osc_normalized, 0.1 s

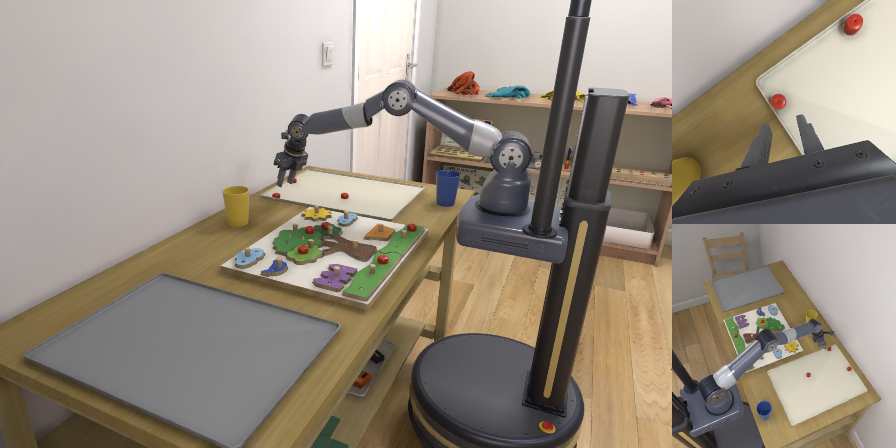R 788 79 898, 36 -13 -92, -33 -94 1, 38. Base. Camera -78 1533 1449, 38 -84 -39, -91 -42 1

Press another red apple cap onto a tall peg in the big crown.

[0.077, -0.021, -0.043, -0.003, -0.014, 0.091, 0.32, 0.000, 0.000, 0.000]
